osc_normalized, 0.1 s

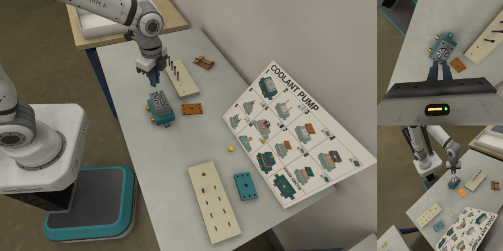R 474 172 190, 0 1 -100, 55 84 1, 11. Base. Camera 526 -362 693, 9 56 -83, 100 -8 5

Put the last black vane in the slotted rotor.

[0.042, -0.107, 0.057, 0.002, -0.002, -0.049, 0.73, 0.000, 0.000, 0.000]
